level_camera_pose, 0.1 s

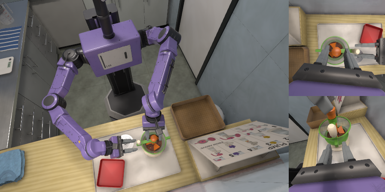R -84 832 151, 83 53 17, 20 0 -98, 34. L 18 754 175, 2 89 -45, -100 0 -5, 47. Base. Camera 950, -3 88 46, 100 4 0
R479708288583553517520500402034 L504689294502589455400500495047 B500500500

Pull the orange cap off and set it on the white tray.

R483711289 L504694294503590456400501495047
